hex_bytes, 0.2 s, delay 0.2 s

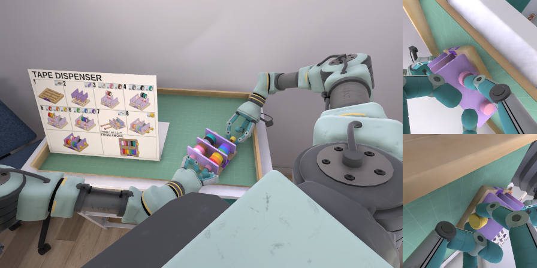R 128 585 446, -49 64 -60, -41 -77 -49, 28, tips 0 29 103, 16 8 147, -16 10 148. L 12 575 300, 52 53 66, -33 84 -42, 9, tips 0 0 146, 16 -10 108, -16 -10 108. Base. Head -39 51. Camera 626, 0 78 62, 100 0 0

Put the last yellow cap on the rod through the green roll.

7FF8238388047FF80DE8A8007FF7F3800800800800800800800800800800800800EEE80080280E800800800800800800800800800800800
